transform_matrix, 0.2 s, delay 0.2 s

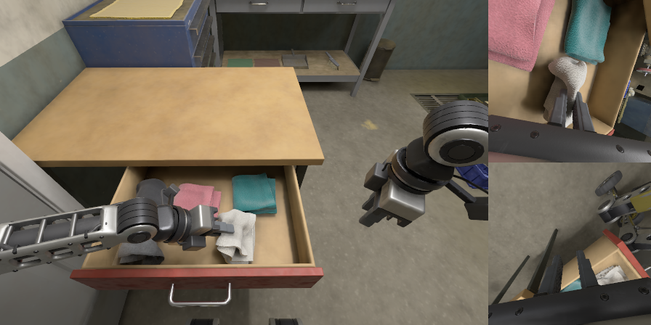R 319 -240 852, 4 6 -100, -87 49 0, 24. L 335 42 738, 23 -66 -72, 4 -73 68, 10. Base. Head 0 49. Camera 118 0 1229, 66 0 -75, 0 -100 0
right matrix: -0.484 -0.874 0.037 0.319 -0.872 0.486 0.057 -0.240 -0.068 -0.004 -0.998 0.852; gripper: 0.024
left matrix: 0.972 0.035 0.230 0.335 0.182 -0.731 -0.658 0.042 0.145 0.682 -0.717 0.738; gripper: 0.010
base: 0.000 0.000 0.000
head: -0.001 0.851

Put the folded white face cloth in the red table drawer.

left matrix: 0.972 0.036 0.230 0.335 0.183 -0.730 -0.659 0.040 0.145 0.683 -0.716 0.726; gripper: 0.007
head: -0.003 0.853
